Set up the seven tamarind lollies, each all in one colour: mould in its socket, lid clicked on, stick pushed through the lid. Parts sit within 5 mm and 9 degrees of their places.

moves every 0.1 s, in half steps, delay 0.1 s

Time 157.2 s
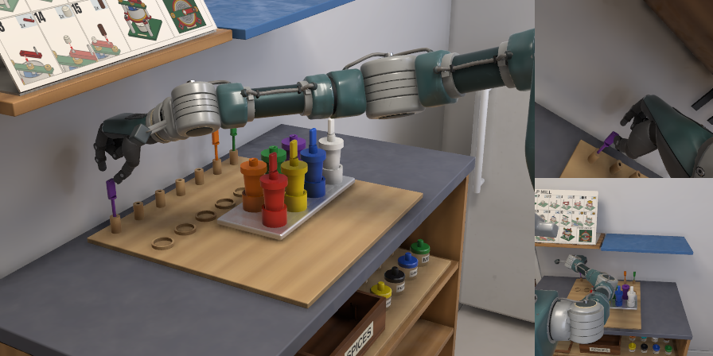C523 R431624555463590522423457547011t515529624i515565626m506543574r490540566l478539559e550588550

R501530496t500502500i500496500
R501518496t500504500i501494500
R502510498i501494500
Rt500504501i501494500
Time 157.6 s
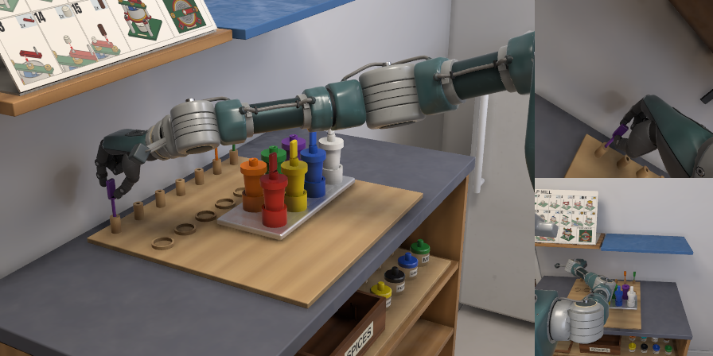C523 R431629554463590523423456547007t515530624i515562626m506543574r490540566l478539559e550590548

Rt499503500i500494500
Rt499504500i500494500
Rt500506500i500498500
Rt501505499i501495498
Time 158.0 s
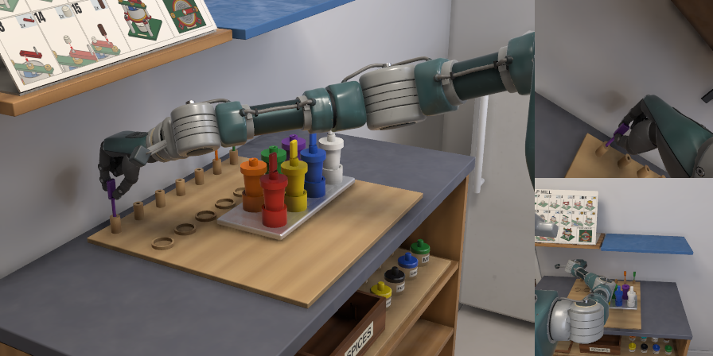C523 R431629554463590523423456547002t515533625i516556627m506543574r490540566l478539559e550590548

Rt502510497i502490496m500500497r500500497l501500498
hold
Rt501511497i501490497m500500497r500500497l501501497
Rm500500497r500500497l501500497
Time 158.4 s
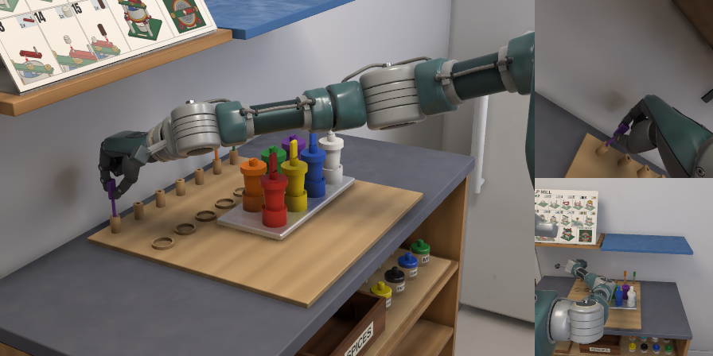C523 R431630554463590523423456547000t515534625i517554625m506544572r490540564l479539558e550590548

R500488498m500500497r500500497
R500468498m500500497r500500497l500500498
R500456498
R502458498m500500497r500500497l500500498
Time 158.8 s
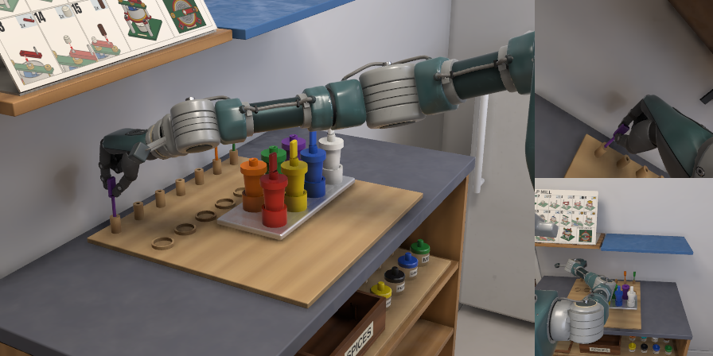C523 R431627554463590523423457547000t515534625i516554626m506544569r490540561l479539555e550589549

R508470500
R518480502500500500500m500500497r500501498l500501498e511488523
R535484508498500500500e525496538
R554480514m500501498r499501499l500501499
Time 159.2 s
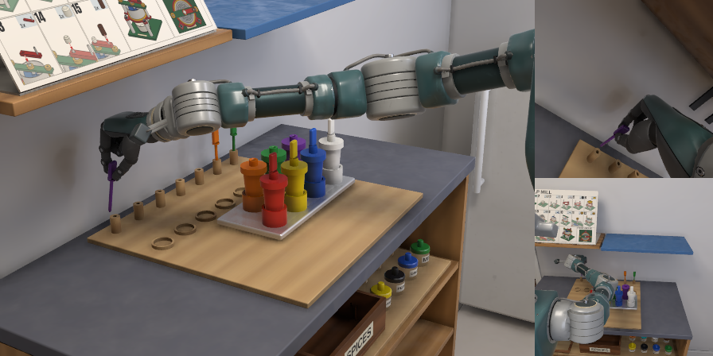C523 R432621555463590523423456547000t515535625i516554626m506544566r491540558l479540553e551587552

R575478522498500498500
R590476527t502511496m500501498r499501499l500501499
R601474534497498495500
R605472537e585492573
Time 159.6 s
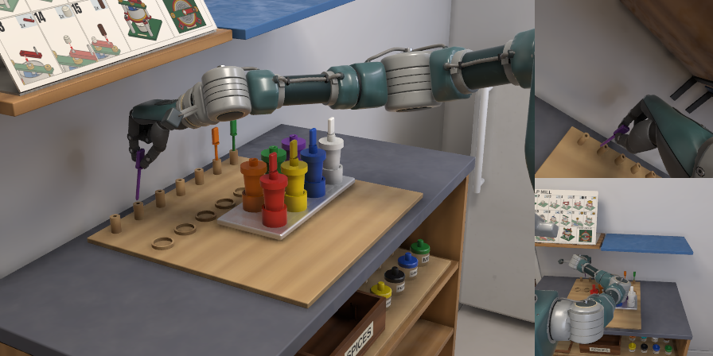C523 R446617559464591522423458548000t515535625i516554626m506545564r490541557l478541552e561588565

R604472541497500495500t501510497i501492497r500502499e586486567
R601474544e589486560
R600474550497500497500e593484555
R597474553
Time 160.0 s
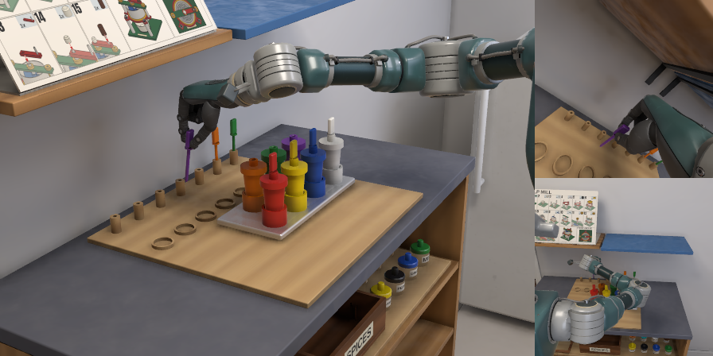C523 R469611569466592520422460548000t515535625i516553625m506545563r490543556l478542551e584585581

R596474559497500495500
R591476562
R588476568499500496500
R585478571e601466524
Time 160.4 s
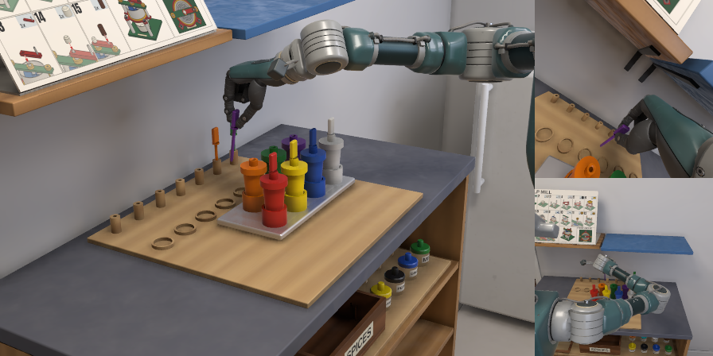C523 R488606581468593519421463549000t515535625i516553625m506545563r490543556l478542551e604581589

R583478573498498498500e599462517
R578480576e596466510
R567482570498500498500e579472505
R551488556
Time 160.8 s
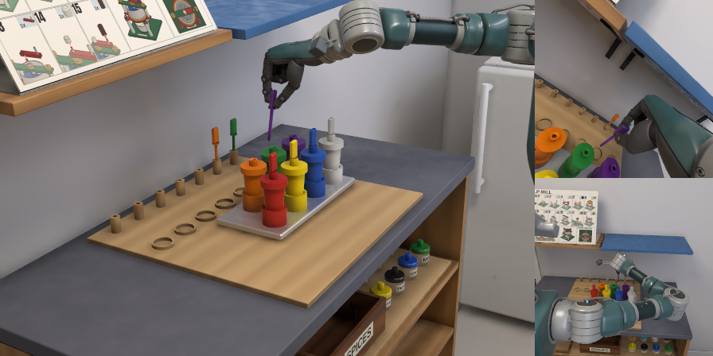C523 R503602595468593518420464548000t515535625i516553625m506545563r490543556l478542551e619575591

R532490533
R514496513
hold
hold
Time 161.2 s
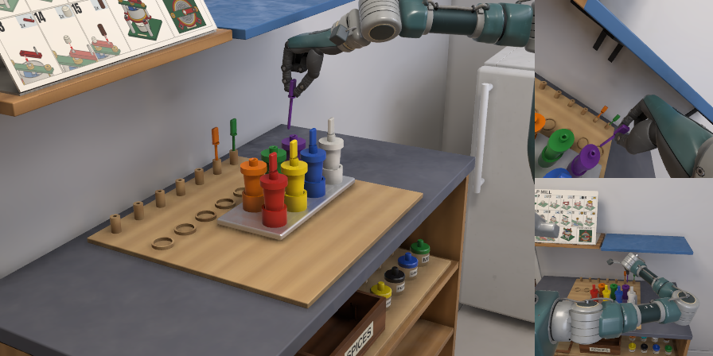C523 R510601603469594517420465549000t515535625i516553625m506545563r490543556l478542551e627572591

hold
hold
R500500490497504493500
R499502485494508489500
R497504483493510486500t502511497i501493498
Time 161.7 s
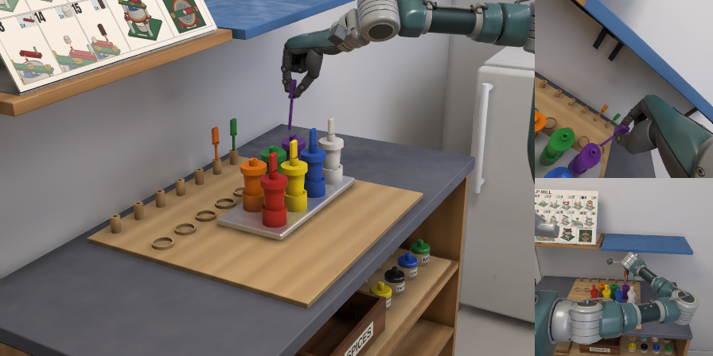C523 R510601602473595516420469552000t515535625i516553625m506545563r490543556l478542551e625573591

R497504487495508487500
R500504492496504491500
R501502496499502496500
R502508498
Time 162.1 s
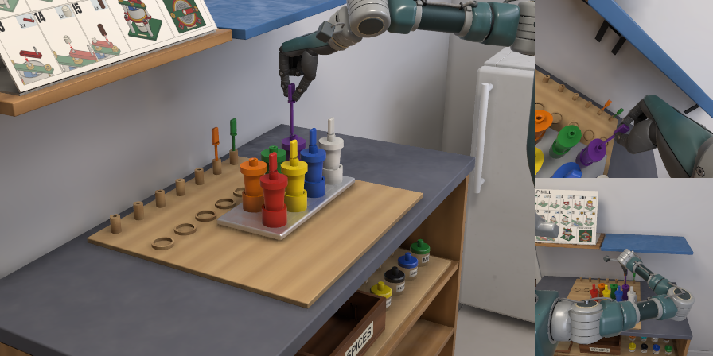C523 R510602601480597514420476555000t516535625i516554626m506545563r490543556l478542551e621573592

R501514496
R501526496
R500534498
R500546498
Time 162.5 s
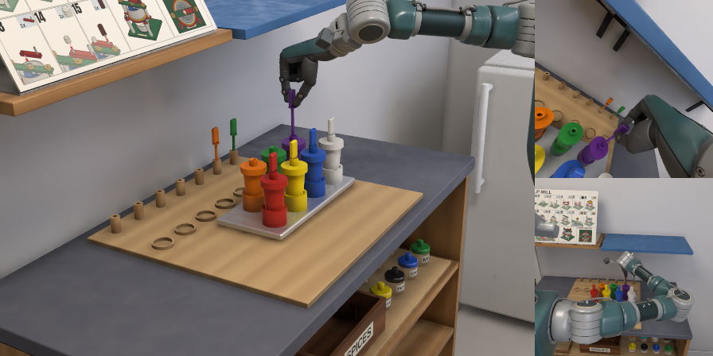C523 R510607600480597514420476555000t516535625i516554626m506545563r490543556l478542551e621574591

R500550498
R501550496
R501544496
R501532496
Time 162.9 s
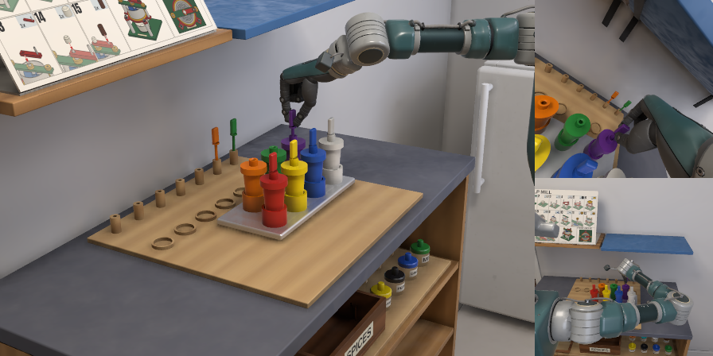C523 R510616601480597514420476556000t516535625i516554626m506545563r490543556l478542551e622577591

R501522496
hold
hold
R500504498t501509497i502491497
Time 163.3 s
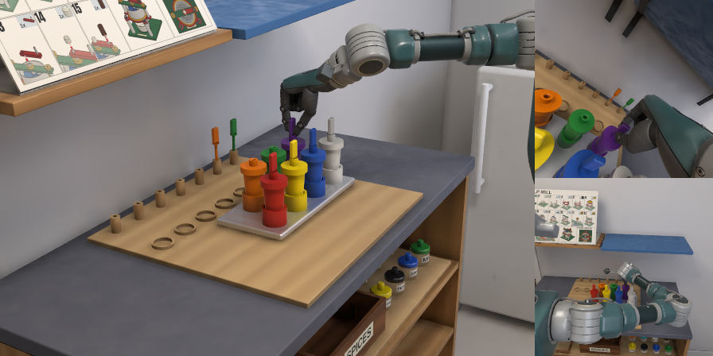C523 R510620600480597515421475555000t516536624i516555626m506545563r490543556l478542551e622579590

hold
hold
hold
R500498498
hold
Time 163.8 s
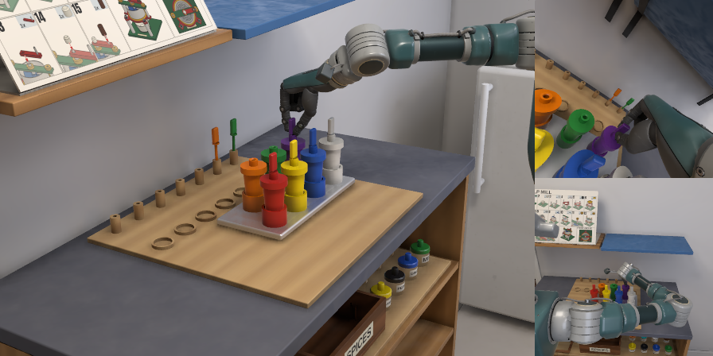C523 R510620601480597515421475555000t516536624i517554626m506545563r490543556l478542551e622579590

hold
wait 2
R501500496t500507498i500493498
R501502496t500502499i500498499
R501504496t500499500i500501500
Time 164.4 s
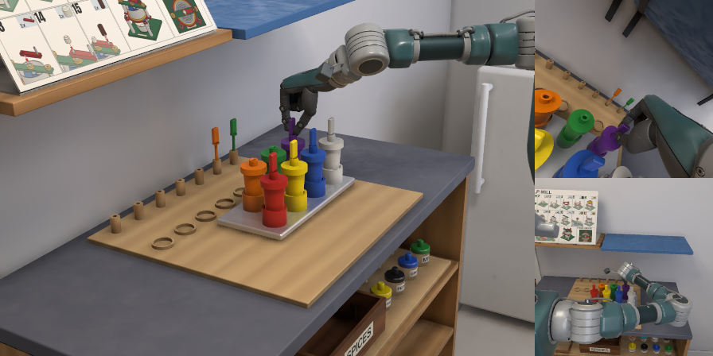C523 R510620600480597514420476556000t515536624i516555626m506545563r490543556l478542551e622579590

Rt501499500i501501500
Rt500498500i500502500
Rt500497500i500502500
Rt500493500i499508499m500500502r500499502l500499501
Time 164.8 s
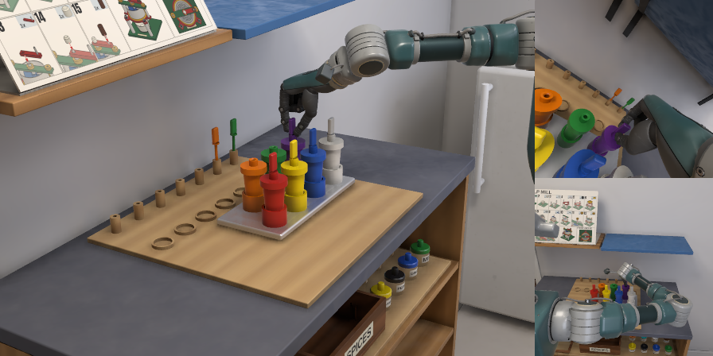C523 R510620600480597514420476556002t515534624i517557626m506545563r490543556l478542551e622579590

Rt500490500i499509499m500499505r500497503
Rt500490500i499507499m500497506r500497505l501498505
Rt500496500i499503500m500499507r500499506l501499504
Rt500502500r500500505
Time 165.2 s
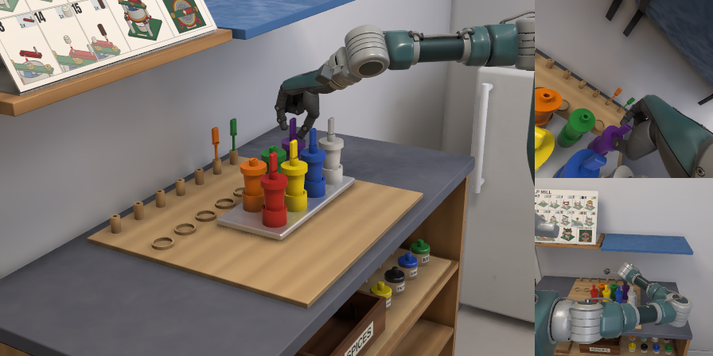C523 R510620600480597514420476556014t515525624i516565625m506543568r490540560l478540554e622579590

R500494498t500504500m500501504r500499503l500500502
R500490498r500500502
R500478498t500502500m500500502r500500502l500500502
R501466496m500500502
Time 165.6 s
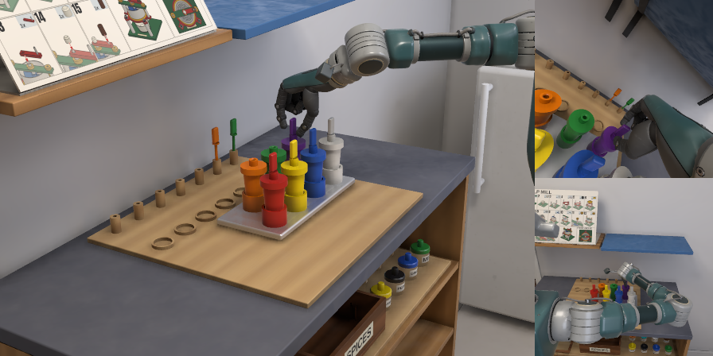C523 R510619601480597514420476556011t515528624i515565625m506543573r490540565l478540557e622578591

R498448500502500502500l500500502
R492440509502498502500r500500501
R480444524503498505500
R466462544505496507500
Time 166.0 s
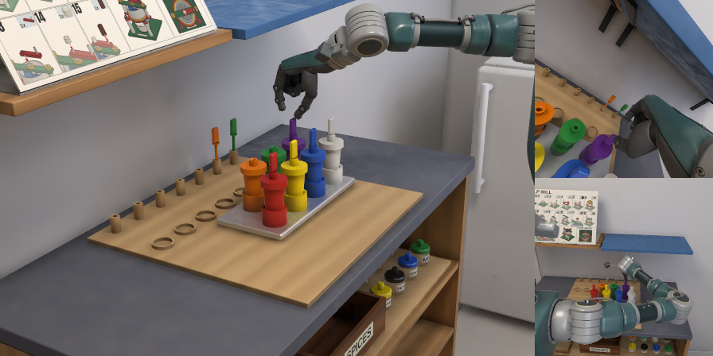C523 R509609602479597515420474555011t515528624i515565625m507543574r490540566l478540559e621576591

R450500561506496509500
R441534573506496509500
R439562575506496509500e453526492
R439568573506496509500
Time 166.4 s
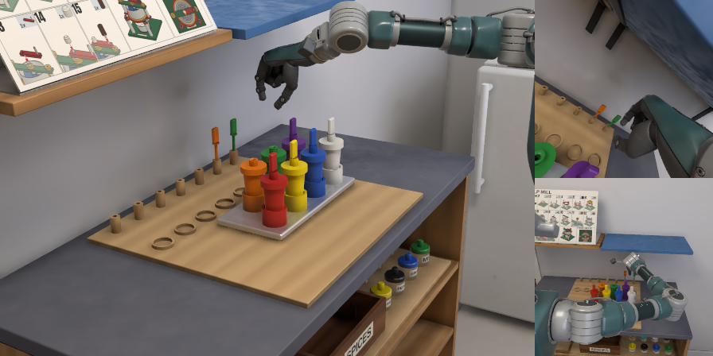C523 R497612617472594518421467551011t515529624i515565625m507543574r490540566l478540559e612579590

R434560570507496508500
R431544565505496507500
R437522554
R453504537503500503500
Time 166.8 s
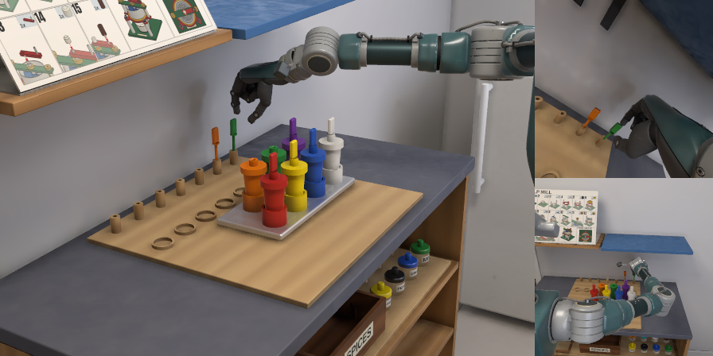C523 R483622631468593519421463548011t515529624i515565625m507543574r490540566l478540559e598583587

R476496517503500503500
R493496505
hold
hold
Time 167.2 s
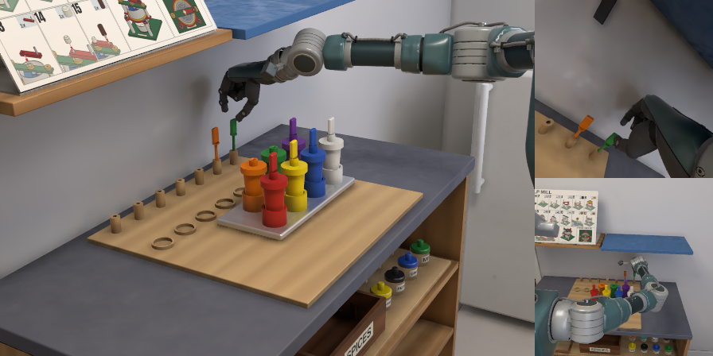C523 R480621634467592520421461548011t515529624i515565625m507543574r490540566l478540559e593582586

hold
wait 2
R501518494
R501534494
R501540494
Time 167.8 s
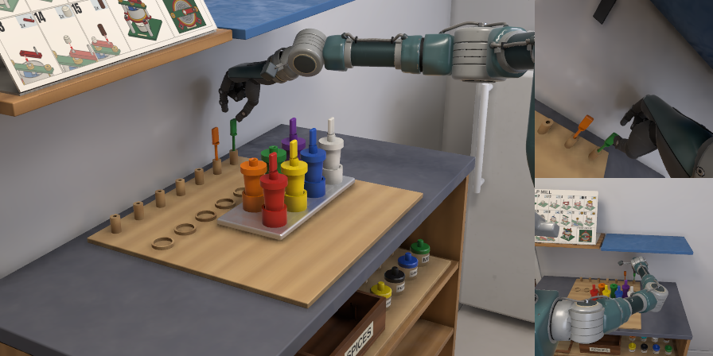C523 R480622634466592520421461548011t515529624i515565625m507543574r490540566l478540559e593583586

R501530496t500502500i500497500
R501518494t499504500i500495500
R501508496i500495500
Rt499504500i500495500
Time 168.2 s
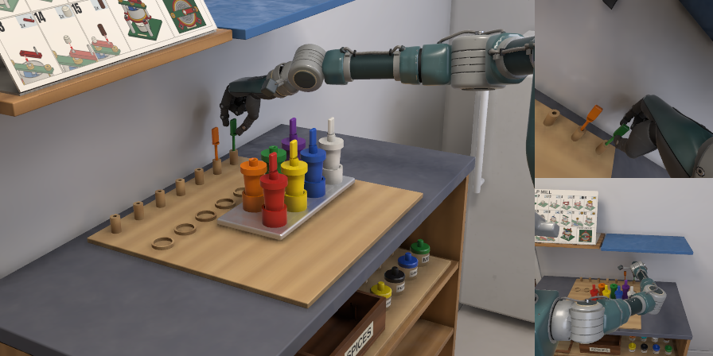C523 R480629634466592520421461548008t515530624i515563626m507543574r490540566l478540559e593586584

R501500496t500503500i500495500
Rt501503500i501495500
Rt501504500i501494500
Rt500504500i501494500
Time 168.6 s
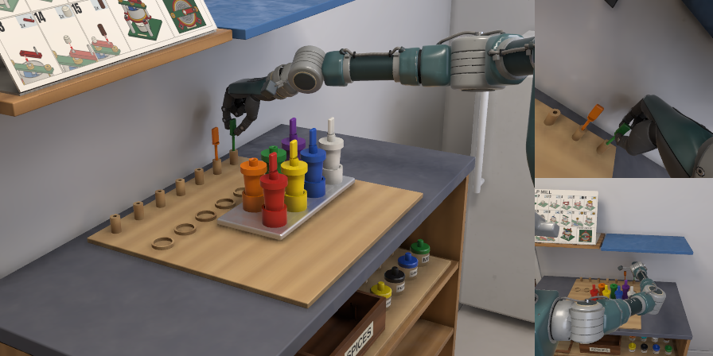C523 R480630634466592520421461548001t515534624i516557626m507543574r490540566l478540559e592586584

Rt500502500i500497499
Rt501506498i501493497m500500498r500500498l501500499
Rt501510497i501491496m500500497r500500497l501500497
Ri501493496m500500497
